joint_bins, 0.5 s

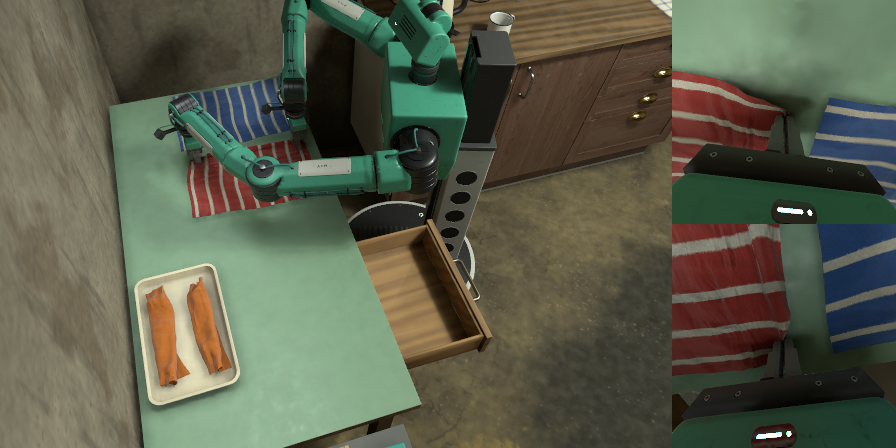R joints 105 31 -112 127 92 -71 76, 419 -88 813, 0 1 -100, 29 -96 -1, 4. L joints 83 5 -82 53 80 -92 64, 735 4 813, -1 0 -100, 29 -96 -1, 3. Torso joints 499. Base. Camera 298 1247 2139, -1 -60 -80, -100 -1 2

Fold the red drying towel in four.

132 125 133 128 135 125 130 14 131 133 130 136 129 124 131 14 128 128 128 128
